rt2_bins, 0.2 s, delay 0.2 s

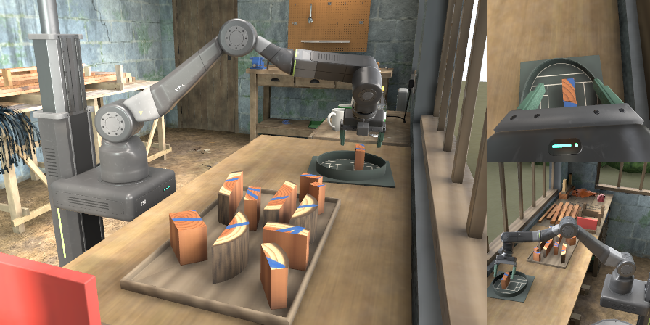R 745 268 90, -7 57 -82, 99 12 0, 97. Base. Camera 861 -1008 402, -35 89 -29, 93 37 0

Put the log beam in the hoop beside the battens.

0 120 102 135 115 127 120 29 128 128 128
